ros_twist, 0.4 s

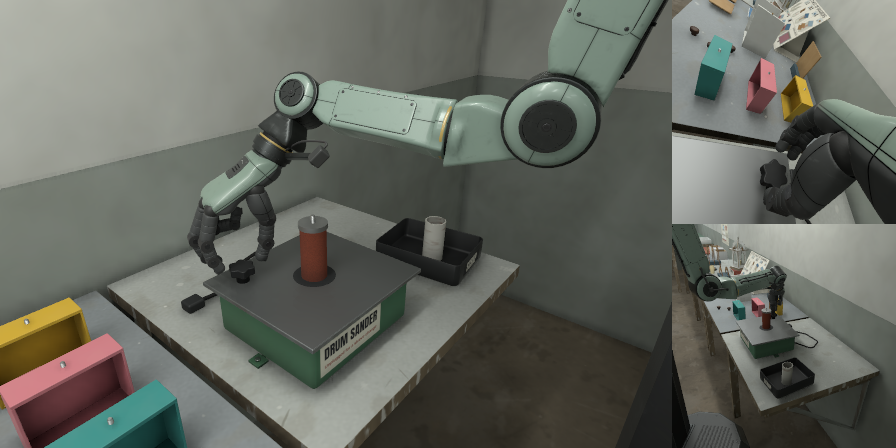R 375 421 46, 0 0 -100, -6 100 0, 51, tips 19 22 149, 31 91 150, 8 91 150, -13 48 80. Base. Camera -268 475 404, 85 -29 -43, -32 -95 0

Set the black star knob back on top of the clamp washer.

twist: {linear: {x: -0.001, y: 0.000, z: -0.039}, angular: {x: -0.01, y: 0.01, z: -0.12}}
gripper: {position: 0.044}
thumb: {thumb_x: 0.001, thumb_y: 0.011, thumb_z: -0.001}
index: {index_x: -0.001, index_y: -0.007, index_z: -0.001}
middle: {middle_x: 0.000, middle_y: -0.009, middle_z: -0.001}
ring: {ring_x: 0.000, ring_y: 0.000, ring_z: -0.003}
cmd_vel: {linear: {x: 0.000, y: 0.000}, angular: {z: 0.000}}
